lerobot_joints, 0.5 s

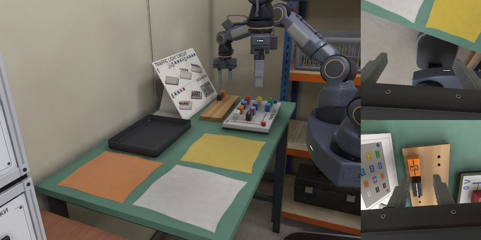R joints 28 44 -8 56 -11 70 71, 519 -538 108, 0 0 -100, -98 20 1, 40. L joints -30 2 -14 97 -19 86 19, 369 210 323, 0 0 -100, 0 -100 0, 110. Torso joints 496. Base. Camera 390 1112 550, 21 -91 -37, -98 -20 -4
{"right_j1.pos": 28.0, "right_j2.pos": 43.6, "right_j3.pos": -8.5, "right_j4.pos": 55.8, "right_j5.pos": -11.4, "right_j6.pos": 70.3, "right_j7.pos": 70.6, "right_grip.pos": 36, "left_j1.pos": -30.3, "left_j2.pos": 2.4, "left_j3.pos": -13.7, "left_j4.pos": 97.5, "left_j5.pos": -18.7, "left_j6.pos": 86.3, "left_j7.pos": 18.8, "left_grip.pos": 100, "t1.pos": 495.7, "forward.pos": 0.0, "left.pos": 0.0, "turn_left.pos": 0.0}

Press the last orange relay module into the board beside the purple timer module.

{"right_j1.pos": 30.2, "right_j2.pos": 50.2, "right_j3.pos": -8.5, "right_j4.pos": 52.9, "right_j5.pos": -10.7, "right_j6.pos": 65.5, "right_j7.pos": 69.7, "right_grip.pos": 36, "left_j1.pos": -30.3, "left_j2.pos": 2.4, "left_j3.pos": -13.7, "left_j4.pos": 97.5, "left_j5.pos": -18.7, "left_j6.pos": 86.4, "left_j7.pos": 18.8, "left_grip.pos": 100, "t1.pos": 495.8, "forward.pos": -0.1, "left.pos": 0.0, "turn_left.pos": 0.0}
